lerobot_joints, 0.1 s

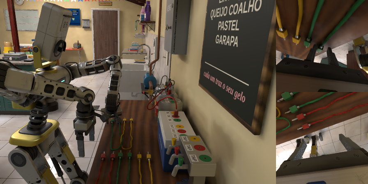R joints -29 121 24 126 108 -68 47, 344 -290 102, 0 0 -100, 0 -100 0, 110. L joints 105 10 -125 103 106 -91 22, 342 133 20, -16 56 -82, -90 -43 -12, 35. Torso joints 409. Base. Camera 619 -1019 553, -10 95 -28, 99 11 2
{"right_j1.pos": -29.3, "right_j2.pos": 121.4, "right_j3.pos": 24.0, "right_j4.pos": 125.7, "right_j5.pos": 107.9, "right_j6.pos": -67.5, "right_j7.pos": 46.5, "right_grip.pos": 100, "left_j1.pos": 104.9, "left_j2.pos": 9.6, "left_j3.pos": -124.7, "left_j4.pos": 103.2, "left_j5.pos": 106.1, "left_j6.pos": -90.8, "left_j7.pos": 21.9, "left_grip.pos": 32, "t1.pos": 409.2, "forward.pos": 0.0, "left.pos": 0.0, "turn_left.pos": 0.0}

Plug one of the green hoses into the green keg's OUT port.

{"right_j1.pos": -29.3, "right_j2.pos": 121.4, "right_j3.pos": 24.0, "right_j4.pos": 125.7, "right_j5.pos": 107.9, "right_j6.pos": -67.5, "right_j7.pos": 46.5, "right_grip.pos": 100, "left_j1.pos": 105.3, "left_j2.pos": 11.0, "left_j3.pos": -125.1, "left_j4.pos": 104.7, "left_j5.pos": 105.5, "left_j6.pos": -90.6, "left_j7.pos": 22.0, "left_grip.pos": 32, "t1.pos": 409.1, "forward.pos": 0.0, "left.pos": 0.0, "turn_left.pos": 0.0}
